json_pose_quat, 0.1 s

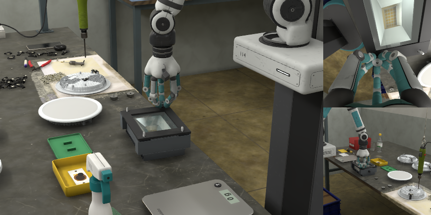R 379 -157 89, 0 0 -100, 24 -97 0, 21, tips 0 -18 146, 18 -5 146, 11 15 146, -11 15 146, -17 -5 146. Camera 1080 1187 716, -42 -82 -39, -89 46 0
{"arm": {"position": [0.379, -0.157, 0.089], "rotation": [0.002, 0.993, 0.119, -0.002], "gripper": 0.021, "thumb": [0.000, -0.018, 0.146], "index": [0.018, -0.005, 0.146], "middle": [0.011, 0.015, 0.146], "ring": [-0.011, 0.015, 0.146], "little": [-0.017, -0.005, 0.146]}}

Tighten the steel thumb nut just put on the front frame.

{"arm": {"position": [0.379, -0.156, 0.089], "rotation": [-0.002, 0.994, -0.108, 0.000], "gripper": 0.005, "thumb": [0.000, -0.009, 0.141], "index": [0.006, -0.003, 0.140], "middle": [0.003, 0.005, 0.139], "ring": [-0.003, 0.005, 0.139], "little": [-0.005, -0.002, 0.139]}}
